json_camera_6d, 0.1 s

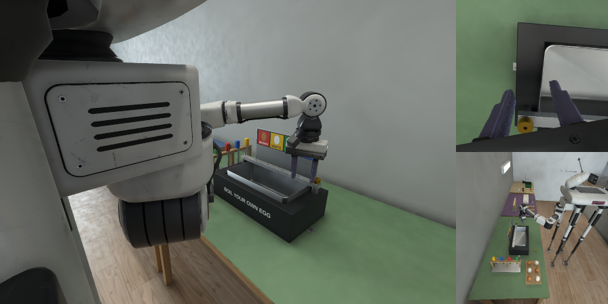R 235 77 667, 1 94 33, -84 -17 51, 46. Base. Camera 1275, -1 -94 -33
{"arm": {"position": [0.235, 0.077, 0.667], "rotation": [-0.541, 0.286, -0.791, -0.841, -0.175, 0.512], "gripper": 0.046}, "base": [0.000, 0.000, 0.000]}

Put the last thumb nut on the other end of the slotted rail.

{"arm": {"position": [0.199, 0.094, 0.644], "rotation": [-0.282, 0.319, -0.905, -0.960, -0.085, 0.269], "gripper": 0.046}, "base": [0.000, 0.000, 0.000]}
